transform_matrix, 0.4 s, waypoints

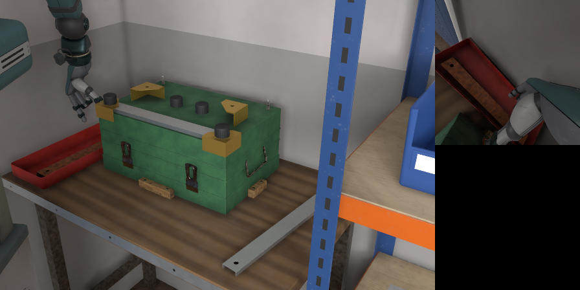R 575 -14 121, -19 -53 -83, 44 71 -56, 67, tips 15 -9 124, 15 103 125, 6 44 74. Base. Camera -583 -465 634, 88 9 -46, 9 -100 -1
matrix: -0.880 0.436 -0.189 0.575 0.465 0.708 -0.531 -0.014 -0.098 -0.556 -0.826 0.121; gripper: 0.067; thumb: 0.015 -0.009 0.124; index: 0.015 0.103 0.125; middle: 0.006 0.044 0.074
base: 0.000 0.000 0.000

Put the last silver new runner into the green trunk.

matrix: -0.863 0.464 -0.201 0.571 0.495 0.696 -0.520 -0.020 -0.102 -0.548 -0.830 0.204; gripper: 0.035; thumb: 0.016 0.015 0.107; index: 0.015 0.081 0.112
